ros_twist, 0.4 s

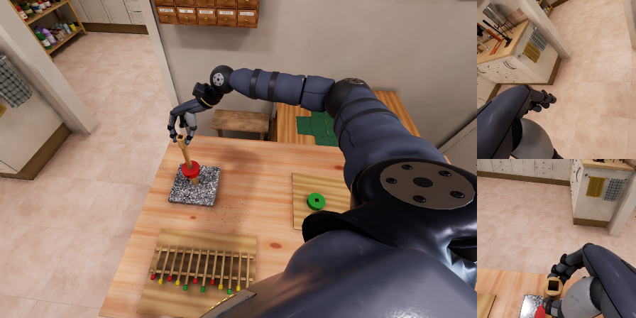R 569 -152 290, -29 42 -86, 83 56 0, 21, tips 15 28 124, 24 64 125, 6 64 125, -10 42 56, -22 41 51. L 497 384 507, 0 0 -100, -100 0 0, 96, tips 15 12 123, 21 -106 124, 4 -106 125, -13 -107 122, -28 -104 102. Base. Head -35 53. Camera 111 -43 770, 49 -35 -80, -58 -81 0

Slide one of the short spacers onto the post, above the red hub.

right_twist: {linear: {x: 0.001, y: 0.000, z: -0.039}, angular: {x: 0.00, y: 0.00, z: 0.00}}
right_gripper: {position: 0.006}
right_thumb: {thumb_x: 0.000, thumb_y: 0.000, thumb_z: 0.000}
right_index: {index_x: 0.000, index_y: 0.000, index_z: 0.000}
right_middle: {middle_x: 0.000, middle_y: 0.000, middle_z: 0.000}
right_ring: {ring_x: 0.000, ring_y: 0.000, ring_z: 0.000}
right_little: {little_x: 0.000, little_y: 0.000, little_z: 0.000}
left_twist: {linear: {x: 0.000, y: 0.000, z: 0.000}, angular: {x: 0.00, y: 0.00, z: 0.00}}
left_gripper: {position: 0.096}
left_thumb: {thumb_x: 0.000, thumb_y: 0.000, thumb_z: 0.000}
left_index: {index_x: 0.000, index_y: 0.000, index_z: 0.000}
left_middle: {middle_x: 0.000, middle_y: 0.000, middle_z: 0.000}
left_ring: {ring_x: 0.000, ring_y: 0.000, ring_z: 0.000}
left_little: {little_x: 0.000, little_y: 0.000, little_z: 0.000}
cmd_vel: {linear: {x: 0.000, y: 0.000}, angular: {z: 0.000}}
head: {pan: 0.00, tilt: 0.00}
